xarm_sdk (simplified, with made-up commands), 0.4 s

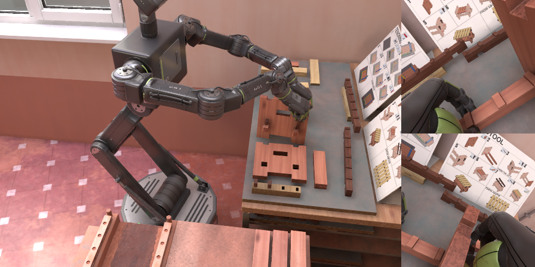R 599 106 926, 1 10 -99, 99 12 2, 0, tips 16 42 122, 15 63 125, 6 45 63, -10 43 56, -22 41 51. L 578 249 851, 2 -16 -99, -99 -15 0, 17, tips 15 -30 124, 24 -61 126, 6 -62 125, -10 -42 56, -22 -41 51. Base. Camera 822 -1212 1972, -34 68 -65, 91 41 -4
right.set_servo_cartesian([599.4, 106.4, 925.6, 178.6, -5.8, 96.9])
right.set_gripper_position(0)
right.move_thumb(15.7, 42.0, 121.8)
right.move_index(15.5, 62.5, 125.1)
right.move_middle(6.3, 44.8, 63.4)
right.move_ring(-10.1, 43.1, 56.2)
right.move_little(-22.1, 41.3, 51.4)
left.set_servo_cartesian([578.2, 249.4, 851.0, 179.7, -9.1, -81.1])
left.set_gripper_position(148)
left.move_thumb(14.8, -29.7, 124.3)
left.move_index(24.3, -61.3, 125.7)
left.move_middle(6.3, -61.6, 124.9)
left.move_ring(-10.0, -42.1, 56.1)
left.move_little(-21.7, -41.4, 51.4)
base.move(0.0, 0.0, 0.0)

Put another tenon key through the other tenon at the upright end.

right.set_servo_cartesian([598.5, 104.7, 907.8, 178.9, -5.6, 96.8])
right.move_thumb(20.7, 76.6, 100.9)
right.move_index(26.5, 13.9, 91.4)
right.move_middle(6.3, 44.8, 62.4)
right.move_ring(-10.2, 42.8, 56.4)
right.move_little(-22.1, 42.3, 50.4)
left.set_servo_cartesian([578.3, 249.7, 851.3, 179.6, -9.0, -81.0])
left.set_gripper_position(21)
left.move_thumb(16.9, -49.7, 118.1)
left.move_index(21.9, -51.0, 122.3)
left.move_middle(5.5, -52.9, 121.2)
left.move_ring(-10.4, -41.6, 56.6)
left.move_little(-21.3, -41.4, 51.4)
base.move(-0.1, -0.1, 0.0)
